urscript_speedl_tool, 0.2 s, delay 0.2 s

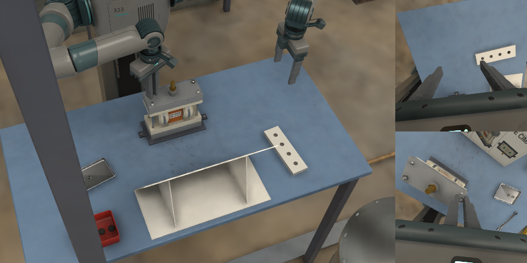R -103 1294 1100, -1 100 0, -69 -1 -72, 12. L 343 1301 1224, 0 100 0, 36 0 -93, 98. Base. Camera 2420, 3 81 59, 100 -3 0

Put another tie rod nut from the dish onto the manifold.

speedl(in_tool([0.001, 0.003, 0.071, 0.00, 0.00, 0.00]), a=5) # right
rq_move(242) # right
speedl(in_tool([0.000, 0.000, 0.000, 0.00, 0.00, 0.00]), a=5) # left
rq_move(60) # left
set_base([0.000, 0.000, 0.00])
